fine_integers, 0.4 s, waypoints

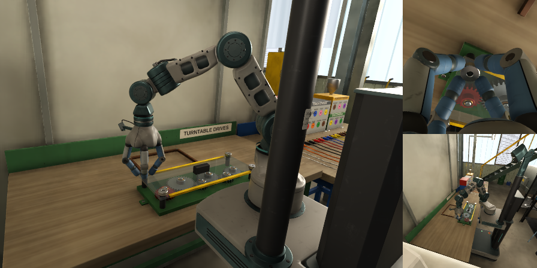R 416 218 75, 0 0 -100, -35 -94 0, 27, tips 0 -22 157, 22 0 157, 0 24 157, -23 0 157. Base. Camera -290 505 443, 77 -56 -30, -57 -82 6
41589,21821,7466,-30905,5558,71,2692,0,-2221,15703,2216,0,15735,0,2371,15677,-2312,0,15739,0,0,0

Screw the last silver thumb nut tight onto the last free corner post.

41523,21753,7600,-30982,-5154,68,4646,0,-3321,15703,3227,0,15750,0,3265,15667,-3232,0,15741,-4,0,1
